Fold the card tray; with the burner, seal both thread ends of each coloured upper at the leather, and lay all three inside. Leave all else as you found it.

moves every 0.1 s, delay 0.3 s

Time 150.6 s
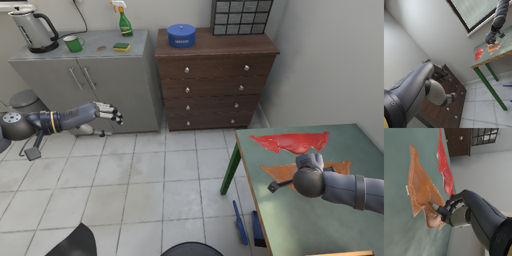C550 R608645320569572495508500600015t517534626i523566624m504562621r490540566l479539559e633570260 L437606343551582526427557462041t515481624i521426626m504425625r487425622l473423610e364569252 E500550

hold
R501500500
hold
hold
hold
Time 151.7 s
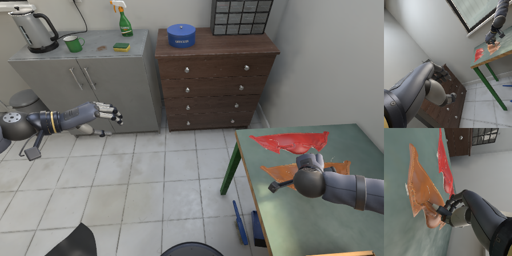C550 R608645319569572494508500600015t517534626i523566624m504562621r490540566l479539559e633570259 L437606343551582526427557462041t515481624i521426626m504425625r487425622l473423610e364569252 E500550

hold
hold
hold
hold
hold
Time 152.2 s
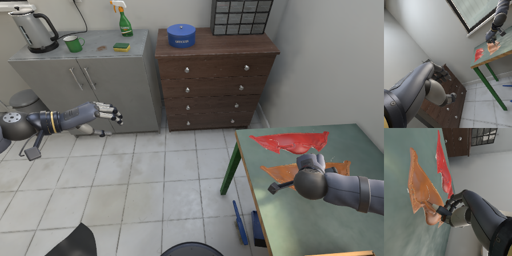C550 R607642318569572495508500600015t517534626i523566624m504562621r490540566l479539559e633569259 L437606343551582526427557462041t515481624i521426626m504425625r487425622l473423610e363569252 E500550

R499489506
R499480513e500491506
R498480520500503500500e497496512
R498487526500505500500e493503518
R497494537500508500500e487509529
R497498547500511500500e481512538
R496499549500512500500e477512540
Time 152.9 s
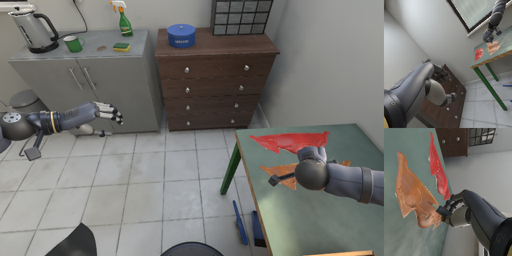C550 R606636323569572494509500600015t517534626i523566624m504562621r490540566l479539559e633567261 L437606343551582526427557462041t515481624i521426626m504425625r487425622l473423610e363569252 E500550

R496501546500511500500
R496505536500508500500
R497511526501504500500
R499516518501502500500
R500518513
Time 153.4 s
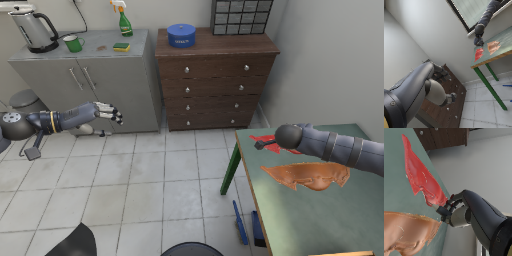C550 R605635345566572480528501596015t517534626i523566624m504562621r490540566l479539559e623573279 L437606343551582526427557462041t515481624i521426626m504425625r487425622l473423610e364569252 E500550

R500512507
hold
hold
hold
hold
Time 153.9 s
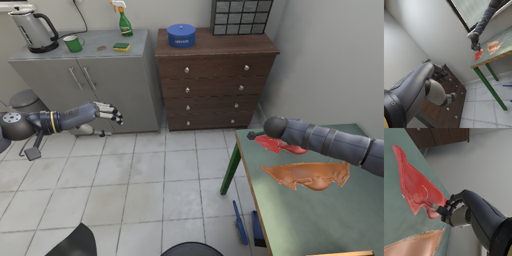C550 R604642354565572477532500595015t517534626i523566624m504562621r490540566l479539559e616578286 L437606343551582526427557462041t515481624i521426626m504425625r487425622l473423610e363569252 E500550

R500500500
hold
hold
R498503502
R498505505
R500505504
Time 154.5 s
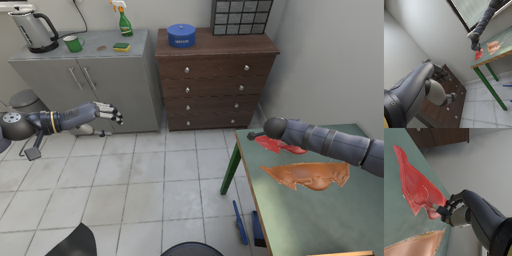C550 R604642354565572478532500595015t517534626i523566624m504562621r490540566l479539559e616578286 L437606343551582526427557462041t515481624i521426626m504425625r487425622l473423610e364569252 E500550

R502503502
R502502500
R501501500
R501500500
hold
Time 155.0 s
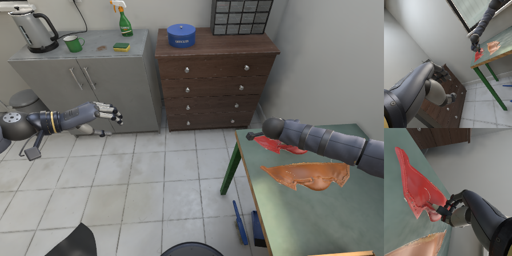C550 R604644356566572478532500595015t517534626i523566624m504562621r490540566l479539559e615579287 L437606343551582526427557462041t515481624i521426626m504425625r487425622l473423610e364569252 E500550

R501500500
hold
R501500500
hold
R501501500
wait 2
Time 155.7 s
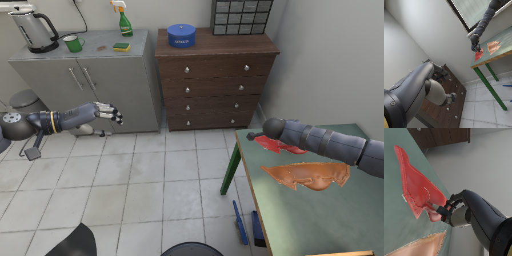C550 R605645356565572478532500595015t517534626i523566624m504562621r490540566l479539559e615579287 L437606343551582526427557462041t515481624i521426626m504425625r487425622l473423610e363569252 E500550

hold
R501500500
hold
hold
R500501500
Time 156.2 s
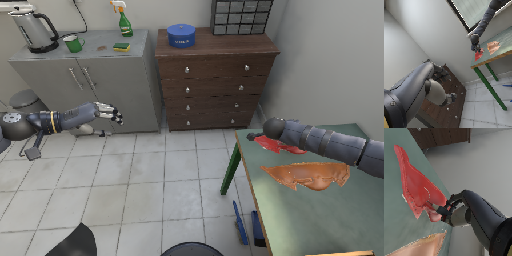C550 R605645356565572478532500595015t517534626i523566624m504562621r490540566l479539559e615579287 L437606343551582526427557462041t515481624i521426626m504425625r487425622l473423610e364569252 E500550

R501501500
hold
hold
hold
R501500500
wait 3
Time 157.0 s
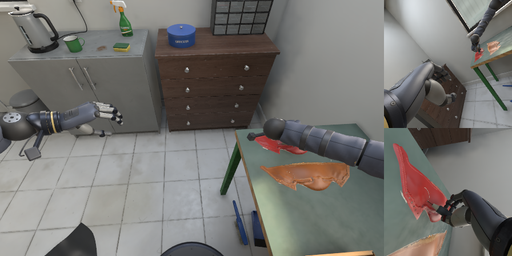C550 R605645356565572478532500595015t517534626i523566624m504562621r490540566l479539559e615579287 L437606343551582526427557462041t515481624i521426626m504425625r487425622l473423610e364569252 E500550

hold
R500499499
R496496499
R492492498
R493492497
R497494496
